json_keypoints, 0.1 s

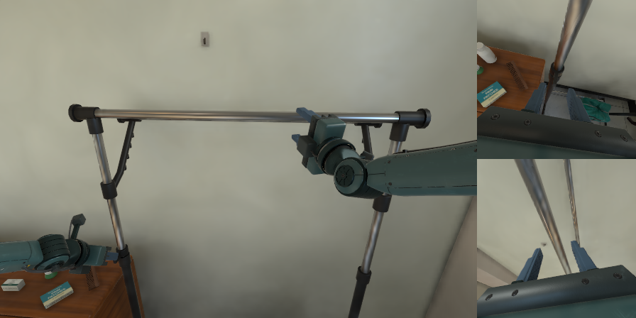R 667 122 1340, 77 61 20, 16 11 -98, 56. L 466 620 942, 67 22 -71, 31 -95 0, 42. Camera 115 37 1462, 86 37 -36, 40 -92 0
{"right": {"points": [574.4, 49.0, 1315.8, 660.4, 117.5, 1377.2, 673.0, 126.2, 1302.4]}, "left": {"points": [385.0, 594.1, 1026.9, 475.5, 591.0, 942.4, 456.2, 649.6, 942.1]}}

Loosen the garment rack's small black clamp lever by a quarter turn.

{"right": {"points": [576.1, 51.4, 1313.0, 661.6, 117.5, 1377.6, 675.5, 128.0, 1303.3]}, "left": {"points": [387.9, 594.1, 1020.6, 480.5, 592.0, 938.3, 460.9, 650.5, 937.8]}}
